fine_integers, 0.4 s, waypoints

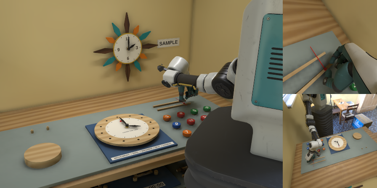R 419 -651 34, 0 0 -100, -15 -99 0, 8, tips 18 30 106, 18 63 108, 7 44 74, -10 40 66, -21 39 60. Base. Camera -30 601 590, 45 -82 -37, -88 -48 0
41913,-65085,3447,-31310,2315,56,801,1752,3042,10634,1782,6334,10821,670,4351,7382,-1021,4028,6611,-2118,3881,5988,0,0,0

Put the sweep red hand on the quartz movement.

41969,-64926,1692,-31315,2324,86,824,1758,2985,10662,1779,6317,10821,669,4356,7397,-1027,4036,6564,-2084,3883,5986,6,8,-5
